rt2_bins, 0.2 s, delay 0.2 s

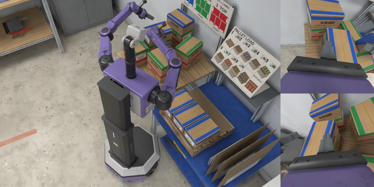R 660 201 329, 84 15 -52, -2 -95 -30, 0. L 737 367 331, 58 -55 -59, -59 -79 15, 0. Base. Camera -710 -738 1705, 45 39 -80, 64 -77 -2

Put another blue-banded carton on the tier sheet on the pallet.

0 128 128 128 128 128 128 241 129 128 127 128 128 128 254 129 128 128
